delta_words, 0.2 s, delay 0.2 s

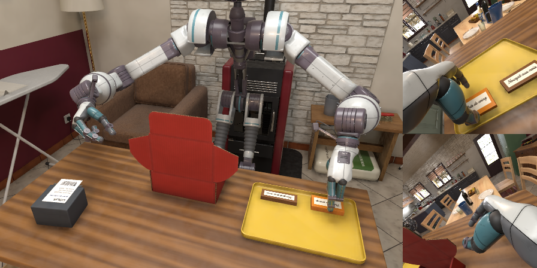R -335 494 909, 79 42 -45, -50 0 -87, 19, tips 21 30 154, 23 86 155, 9 54 93. L 409 641 754, 0 100 1, 32 -1 95, 47, tips 21 -12 153, 21 -104 155, 9 -55 93. Base. Camera 699, 0 48 88, 100 1 0

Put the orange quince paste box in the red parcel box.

R right 0 open 1t500500500i500501500m500500500 L left 2 down 12 away 1 ccw 1 open 1t500501500i500500500m499500499 B500500500
